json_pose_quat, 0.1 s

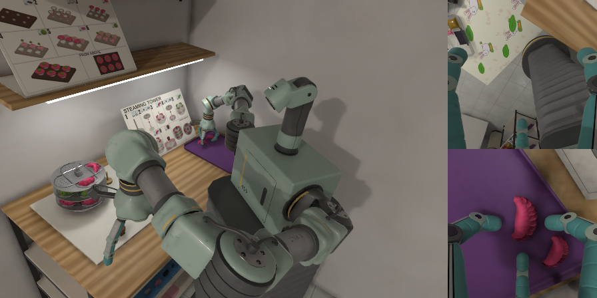R -100 -775 840, 0 0 -100, -69 -72 0, 62, tips 0 -38 141, 35 20 141, -34 20 141. L 450 49 1175, 0 0 -100, 0 -100 0, 142, tips 0 82 147, 71 -41 147, -71 -41 147. Base. Camera 522 495 1721, -43 -72 -55, -89 43 13
{"right": {"position": [-0.100, -0.775, 0.840], "rotation": [0.001, 0.928, -0.372, -0.002], "gripper": 0.062, "thumb": [0.000, -0.038, 0.141], "index": [0.035, 0.020, 0.141], "middle": [-0.034, 0.020, 0.141]}, "left": {"position": [0.450, 0.049, 1.175], "rotation": [0.000, -1.000, 0.000, 0.001], "gripper": 0.142, "thumb": [0.000, 0.082, 0.147], "index": [0.071, -0.041, 0.147], "middle": [-0.071, -0.041, 0.147]}, "base": [0.000, 0.000, 0.000]}

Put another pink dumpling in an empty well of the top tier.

{"right": {"position": [-0.102, -0.764, 0.835], "rotation": [0.000, 0.928, -0.372, -0.001], "gripper": 0.065, "thumb": [0.000, -0.042, 0.143], "index": [0.035, 0.020, 0.142], "middle": [-0.034, 0.021, 0.142]}}
